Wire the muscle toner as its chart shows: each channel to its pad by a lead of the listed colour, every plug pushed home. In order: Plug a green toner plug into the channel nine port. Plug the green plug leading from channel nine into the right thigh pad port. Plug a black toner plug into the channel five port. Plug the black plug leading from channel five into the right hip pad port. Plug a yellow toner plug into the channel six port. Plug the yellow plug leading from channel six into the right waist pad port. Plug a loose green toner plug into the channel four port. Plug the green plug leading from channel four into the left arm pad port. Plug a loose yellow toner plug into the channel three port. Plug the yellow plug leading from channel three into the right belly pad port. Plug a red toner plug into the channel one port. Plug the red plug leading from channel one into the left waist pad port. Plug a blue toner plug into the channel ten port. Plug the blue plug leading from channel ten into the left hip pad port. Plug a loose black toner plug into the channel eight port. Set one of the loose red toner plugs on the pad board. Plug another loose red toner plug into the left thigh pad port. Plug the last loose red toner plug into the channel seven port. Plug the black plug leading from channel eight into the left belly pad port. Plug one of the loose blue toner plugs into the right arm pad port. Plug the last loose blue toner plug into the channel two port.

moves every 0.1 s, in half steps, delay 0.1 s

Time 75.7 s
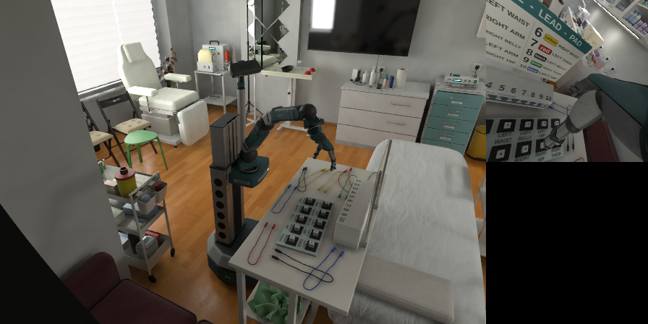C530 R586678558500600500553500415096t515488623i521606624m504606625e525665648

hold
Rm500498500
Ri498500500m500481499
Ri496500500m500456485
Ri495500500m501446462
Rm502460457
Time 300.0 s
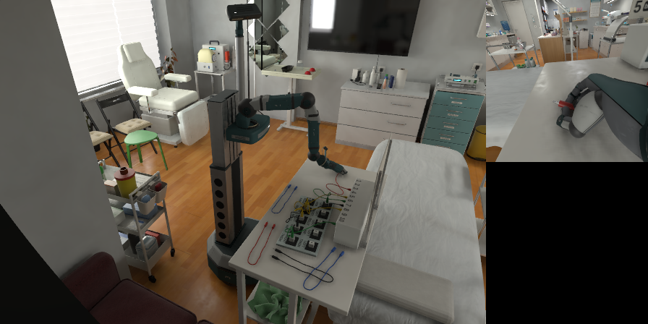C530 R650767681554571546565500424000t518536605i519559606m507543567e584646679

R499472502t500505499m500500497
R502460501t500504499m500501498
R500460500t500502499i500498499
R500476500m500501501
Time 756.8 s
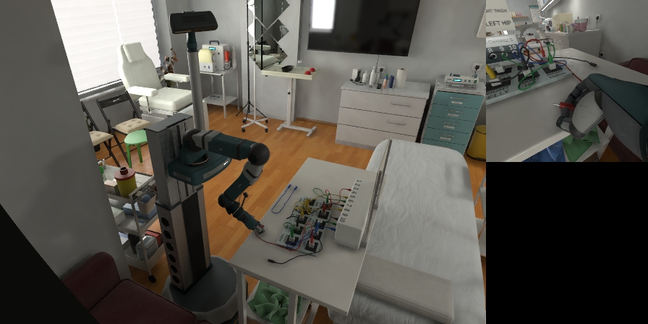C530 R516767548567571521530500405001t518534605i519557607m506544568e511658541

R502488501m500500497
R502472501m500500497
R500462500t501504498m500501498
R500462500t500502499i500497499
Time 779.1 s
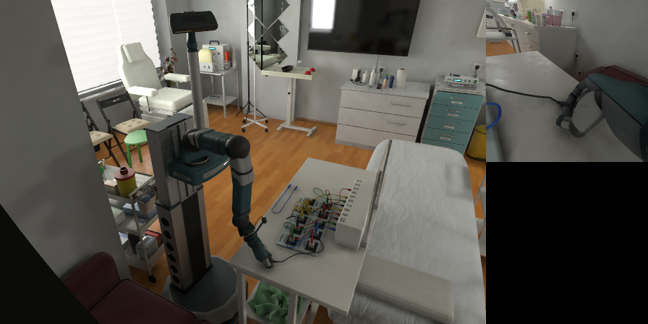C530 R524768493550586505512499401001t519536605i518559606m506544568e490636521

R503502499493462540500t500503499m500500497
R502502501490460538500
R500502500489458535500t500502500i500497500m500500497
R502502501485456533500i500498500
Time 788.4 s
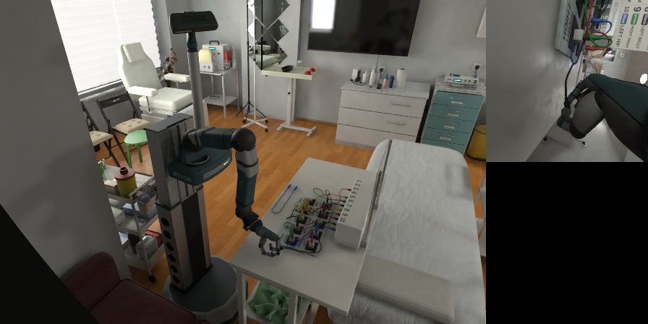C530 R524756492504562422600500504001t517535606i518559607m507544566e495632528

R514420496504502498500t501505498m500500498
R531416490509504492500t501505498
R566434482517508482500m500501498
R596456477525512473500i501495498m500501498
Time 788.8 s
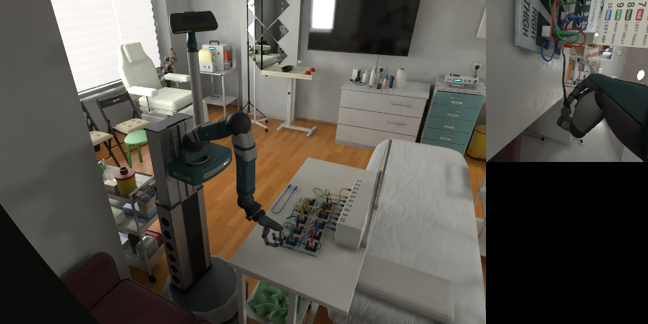C530 R531740491506567426600493501001t518535606i519558607m507545564e491616534

R614468478531514470500
R618466487532514468500t501507497i501494497
R612454507531512470500t501508496i501493496
R603442525533510471500t501510495i501492496
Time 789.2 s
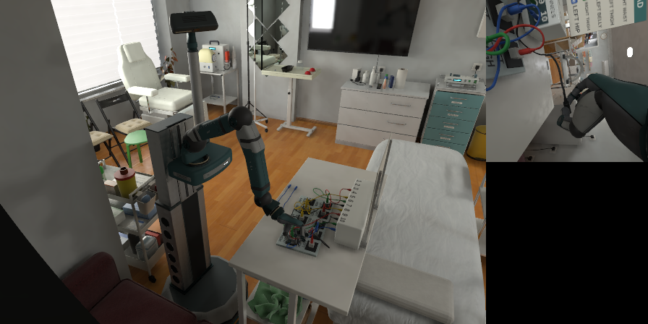C530 R555732488515580442595472487001t518536606i519558607m507545563e494614539

R592432544532508472500t501511494i502491495
R579422555530506476500t501512494i502490495
R567418564529504478500i502489494
R560420572531504479500t502512494
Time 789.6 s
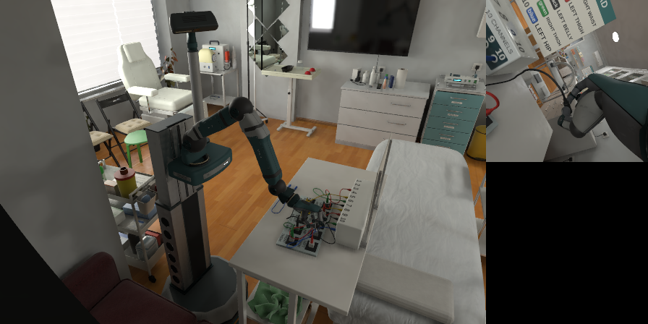C530 R573717499528587460588460474000t517537606i519558607m507545563e493606548

R558432584535504476500
R553452596540506475500
R545486607546508473500
R534518612550508473500
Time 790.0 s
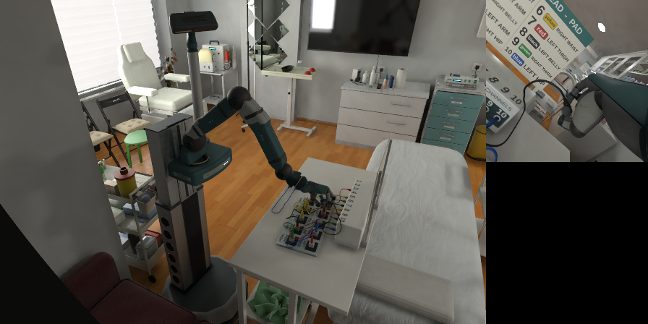C530 R584707519543589484578454458000t517537606i519558607m507545563e493601557

R525546609552510474500
R515566601553510475500
R508584586555514476500
R503598567555516476500
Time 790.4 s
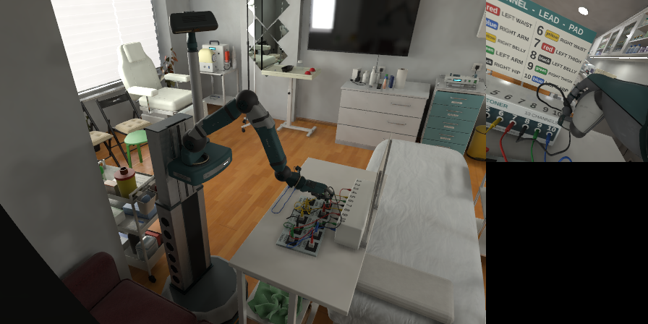C530 R589720541559580513566462435000t517537606i519558607m507545563e502610562

R500604551555518476500
R500604537550518481500
R498592524536512486500
R497578512520506493500t502508496i500492496
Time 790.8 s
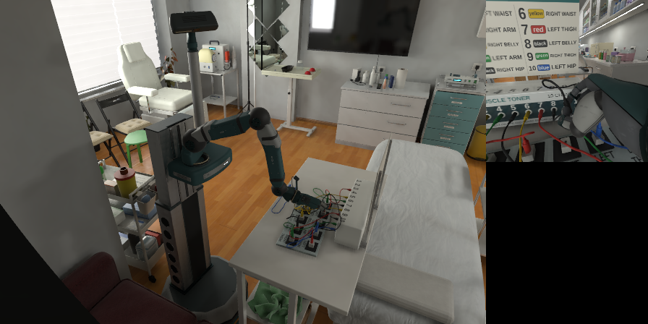C530 R589741550571563531553480418000t517537606i519558607m507545563e514630562

R499562506509502496500t502504498i500495498
R499546502
R498524499500500500500
hold
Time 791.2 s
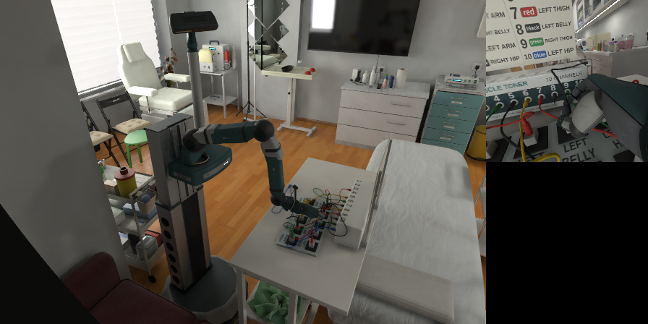C530 R589751551573560533552483416001t518536606i518558608m507545563e517640562

hold
hold
R501500498
hold
R500500500502500501500
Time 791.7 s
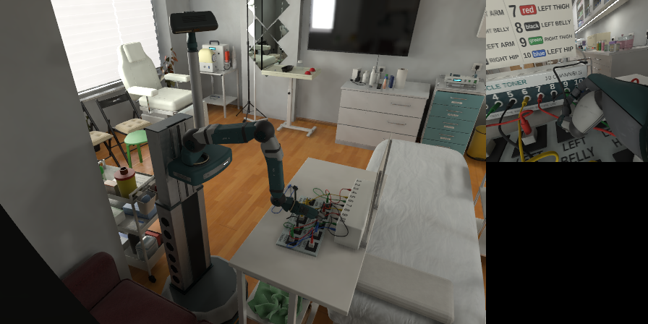C530 R589751551573561532552483416001t518536606i518558608m507545563e517640561

R500504500510504499500
R500508500517508498500
R500508500514506499500
hold
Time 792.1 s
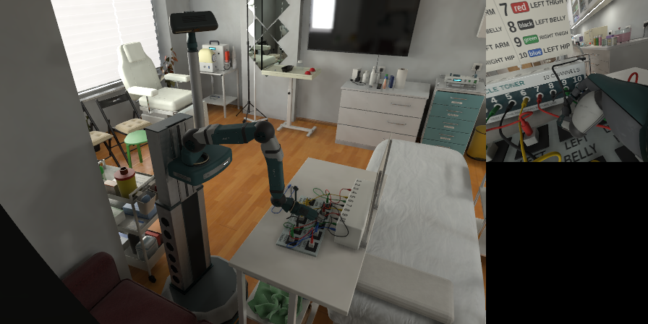C530 R589752551574557535549490413001t518536606i518558608m507545563e517641561

hold
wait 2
R500502500
R500504500
R500506500
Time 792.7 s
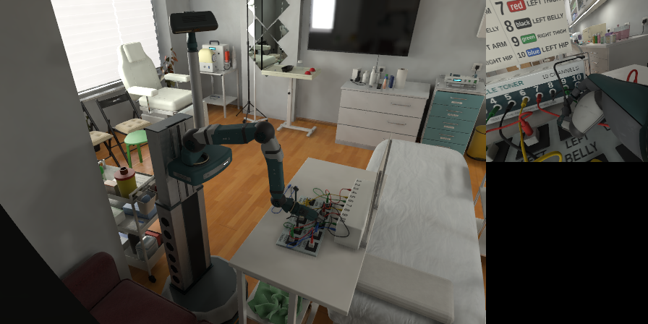C530 R589752551574557535549490413001t518536606i518558608m507545563e517642561

R500506500
R500504500
R500506500
R500508500t500506497
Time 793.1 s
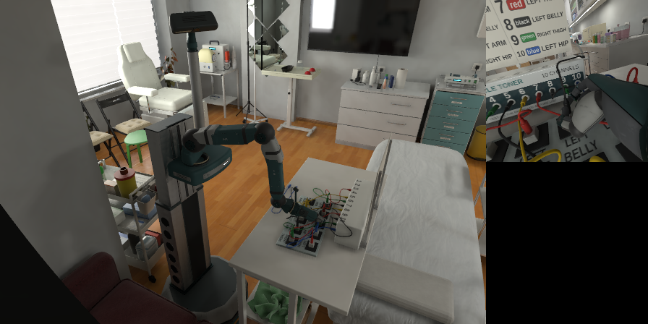C530 R589753551574557535549490413001t519536606i518558607m507545563e517643561

R500508500t500508496i501493496
Rt500509496i501492496
Rt500510495i502491496
Rt500511494i502490495
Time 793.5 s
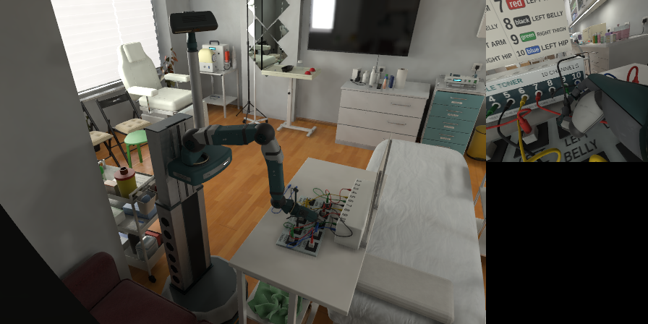C530 R589754551574557535549490413001t519536606i518558607m507545563e517643561

Rt500513493i502489494
hold
hold
R499512502t501517490i503485491
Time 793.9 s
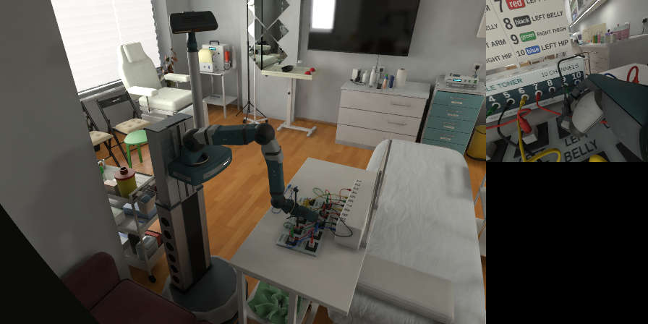C530 R589754551574557535549490413001t519536606i518558607m507545563e517643561

R498520503t501519489i503484490
R497524505t502519489i504483490
R494526506
R495524504
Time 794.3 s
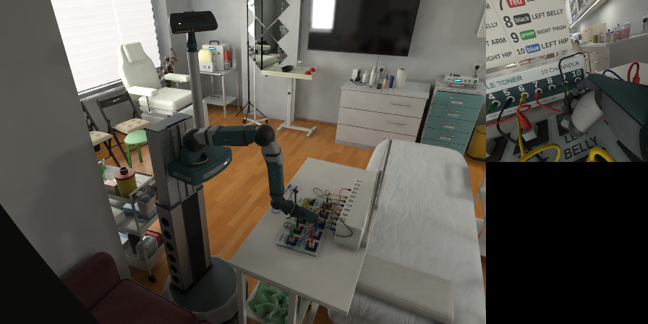C530 R589756552575556535549490413000t520539604i518558607m507545563e518646562

R495520501501500503500
hold
hold
R496506500502500501500t499513493i503485491
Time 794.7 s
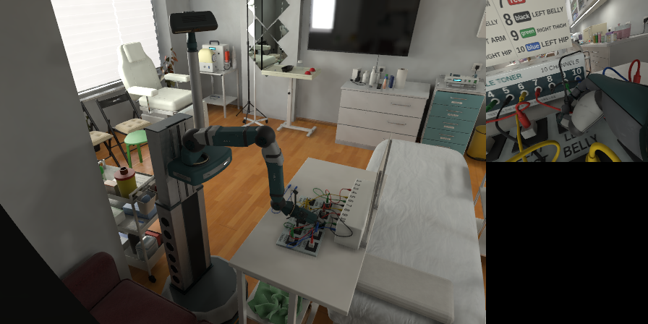C530 R589757552574557535549490413000t520539604i518558608m507545563e518647561

R496500500t499509496i502489494
R496496500501500498500t499507497i502491495
R497494501t499506497i502492496
R497494501t499505497i501493496
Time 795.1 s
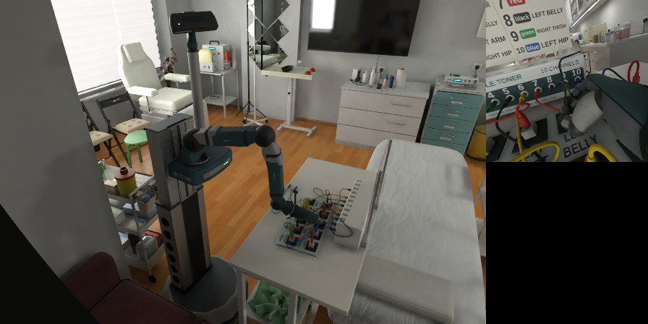C530 R589756552575556535549490413000t519538605i519559608m507545563e518646561

Rt499505498i501493497
R498494499t500504498i501494497
R498494499500500500500t500504498
Rt500504498i501495497
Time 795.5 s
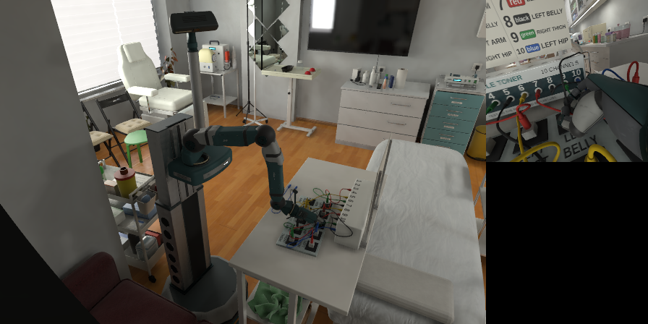C530 R589756552575556535549490413001t518536606i519559609m507545563e518645561

hold
Rt500504498
hold
Rm500500501
R497500501t500501499i500498498m500499503
R496500500t500497500i499502499m500499506
R494498499t500494500i499505499m500498508
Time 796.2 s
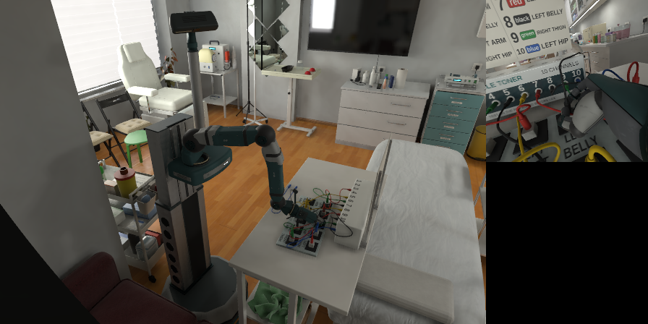C530 R589756552575556535549490413002t517535606i518560609m507544566e518645561

R491494495t500494500m500499508
R480480491500502500500i499503499m500500502
R470462485500504500500i500501500m500500502
R468434484500504500500m500500502
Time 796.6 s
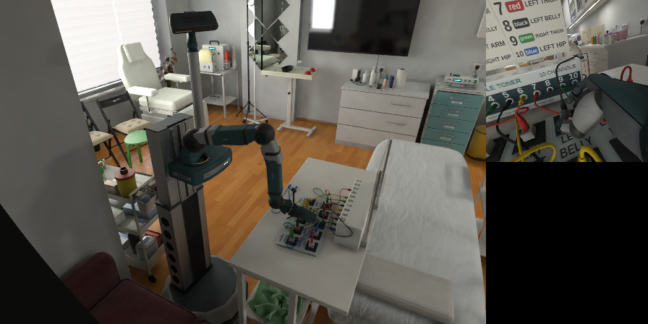C530 R585751550575556534547489412009t517530606i518564607m507543572e516640560

R473412491500504500500
R486410517501498503500
R499424546500492504500
R507456587499482506500
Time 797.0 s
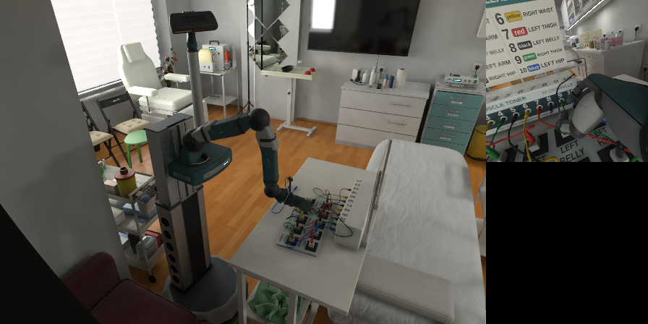C530 R581734553574557535548490413009t517529606i518564608m507543574e511622563

R509484621498474511500
R504498636497472512500
R496500639497470512500
R489500639497470512500
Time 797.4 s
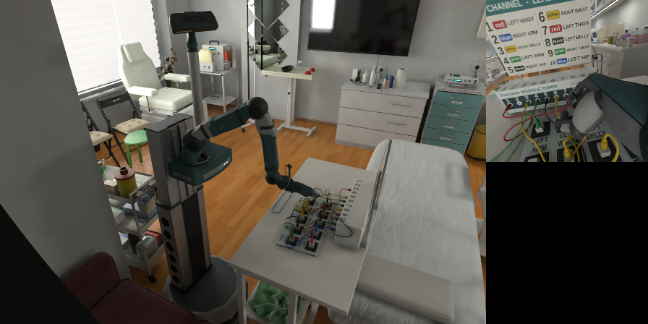C530 R581732579561564547565493424009t517529606i518564608m507543574e510617577

R484498639496470511500
R475500638496470511500
R469502637496470511500
R463516629494470510500
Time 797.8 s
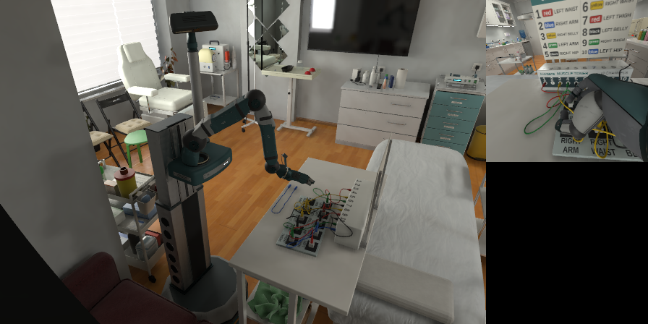C530 R576732608544570556580497440009t517529606i518564608m507543574e508613591

R463534615495472509500
R474568577496482507500
R486596540500492504500
R495600516
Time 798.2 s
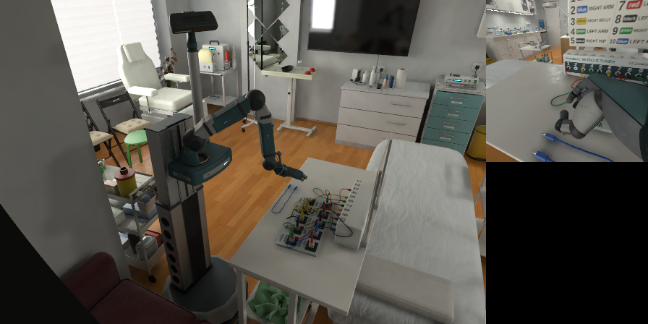C530 R570746625532574559588500452009t517529606i518564608m507543574e511623601

R497588505
R497566501
R498546499
R499524497498500499500
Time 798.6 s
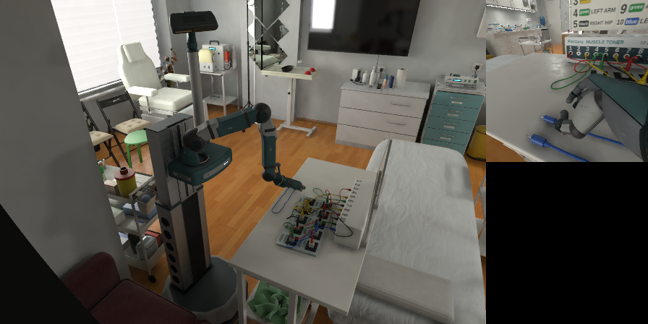C530 R570761626532573560588501452009t517529606i518564608m507543574e517637603

R499508497
R501500498500500500500
hold
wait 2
R499502518496494502500
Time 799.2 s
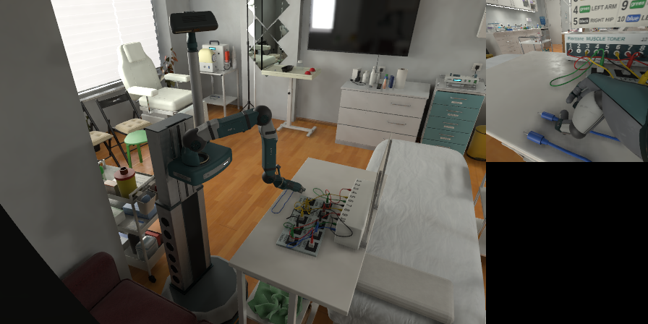C530 R570762625532574560588500453009t517529606i518564608m507543574e517638603

R498508536491488504500
R497514542491486504500
R498518536491488504500
R497522521494492503500
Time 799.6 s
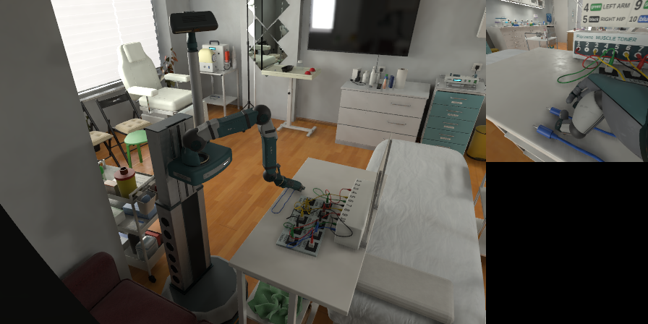C530 R569764632525577558592500460009t517529606i518564608m507543574e516639607

R498524508
R499518502
Rt500505500i501495500
R500506500500500500500i500496501
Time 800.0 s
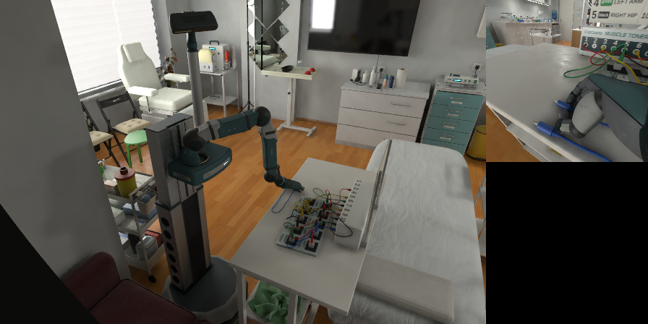C530 R569767634523579557593500462009t518529606i518564607m507543574e516641608

Ri500496500
Ri500496500
Rt499502500i500496500
Rt499498500i500501500
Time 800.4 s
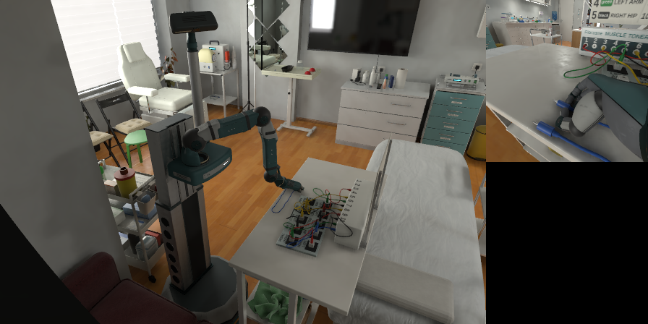C530 R569767634523579557593500462002t519534606i518559607m507543574e516641608

Rt499501499i500498499m500500499
Rt500503498i501496498m500500497
Rt500505498i501495498m500500497
Ri501495499m500500497
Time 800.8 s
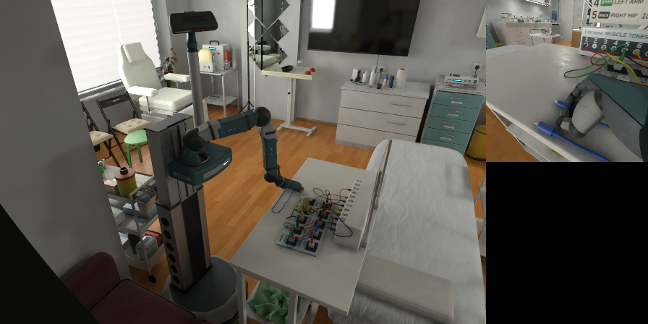C530 R569768634523579557593500462001t519534605i519558606m507543572e516641608

R498504499m500500497
Rm500500497
hold
Rm500500497
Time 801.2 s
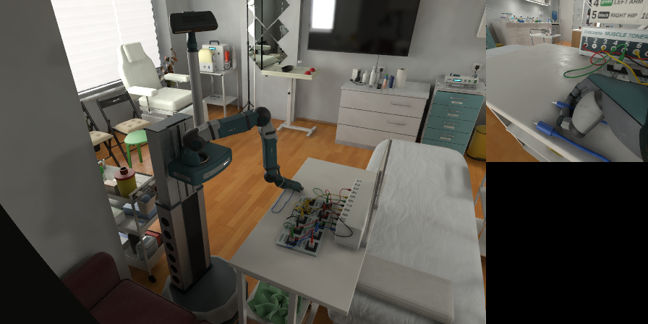C530 R569768634523579557593500462001t518535605i519557607m507543568e516641608

hold
Ri500495498m500500497
hold
Rt500508497i501492497m500501498
Rt501511495i502489495
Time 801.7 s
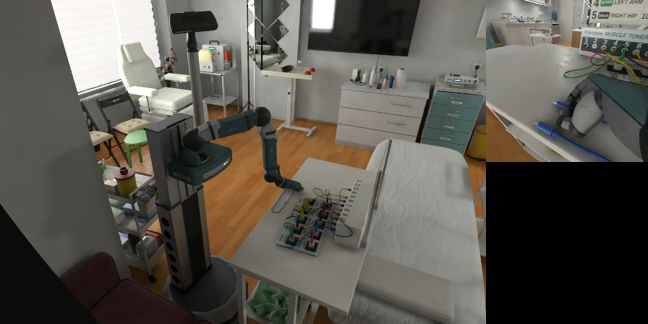C530 R569768634523579557593500462000t518535605i519557607m507544564e516641608

R497496501i502489494m500501499
R497480501t501512494i502488494m500501499
R500464500t501511495i502490494
R500458500t501507497i500493496
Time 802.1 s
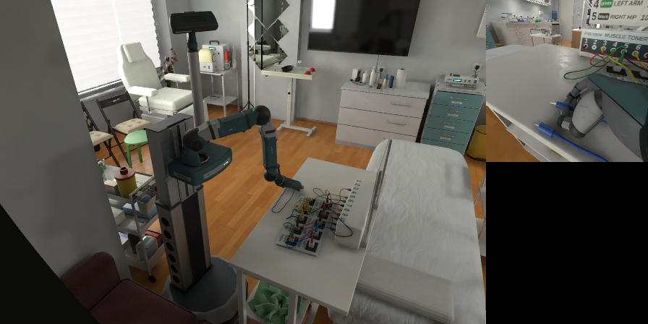C530 R569764634523579557593500462001t517535606i522557608m507545563e515637608

R500466500t501505498i498495497m500500499
hold
R500496500
hold
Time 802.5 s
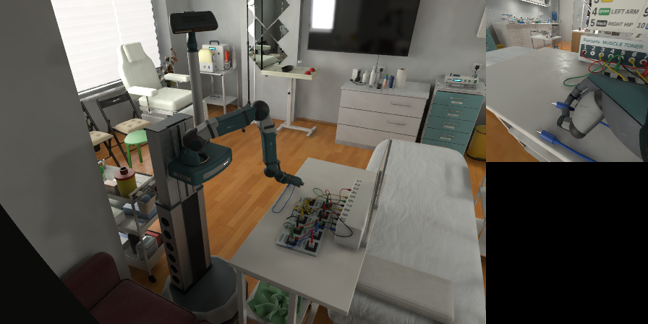C530 R569759634523579557593500462001t518535606i519557608m507545562e514633607

hold
R504472489488490493500
R510444478471480486500
R516424465457470482500
R520424458446464478500
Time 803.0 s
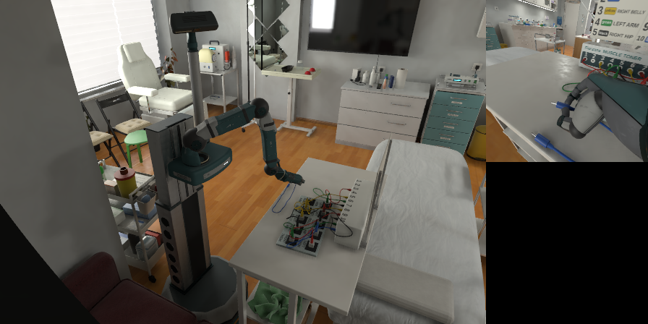C530 R571752630523585548595489472001t518535606i519557608m507545562e511624604

R521446456441460478500t501506498i501494497
R521472456440460477500
R521490456437462477500t501507497i501493496
R522496455437462477500t501508496i501492495
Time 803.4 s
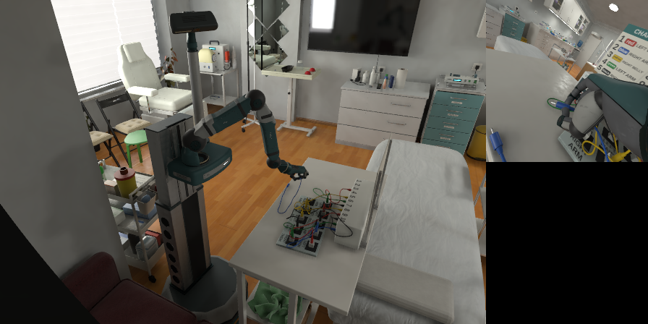C530 R575742620530594515594469510001t518535606i519557608m507545562e509618599

R520498454437462477500t502509496i502491495
R520498454434464478500t502511495i502490494
R517498454435466481500t502512494i503489493
R517496454435466481500t501511495i502490494
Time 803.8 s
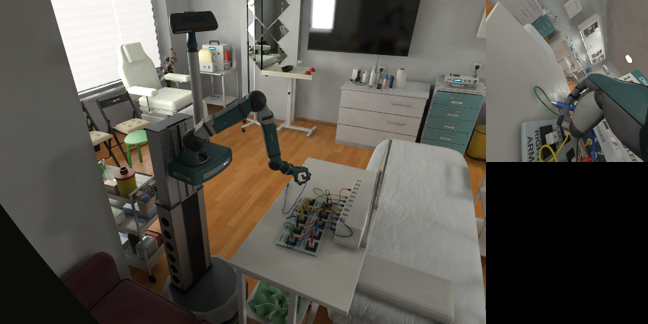C530 R580742609545587481581469550001t518535606i519557608m507545562e510619596

R517494454433468480500t501512494i499488493
R516494456437470482500t502509495i496492495
R513510466448478486500t503507496i498493496
R508532474464484491500t503506497i498494497
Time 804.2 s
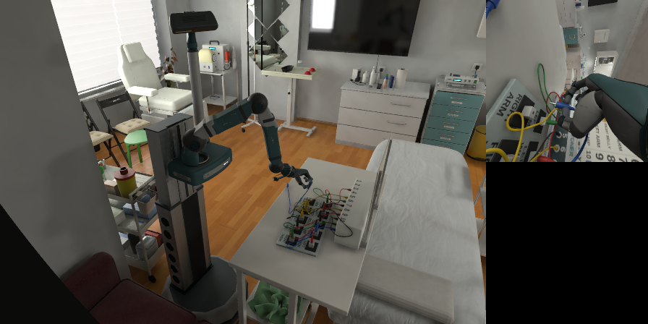C530 R584740599563565458563489577001t517535606i521557608m507545562e512621594

R504544486480492495500t502505497
R501540494
R498524499
hold
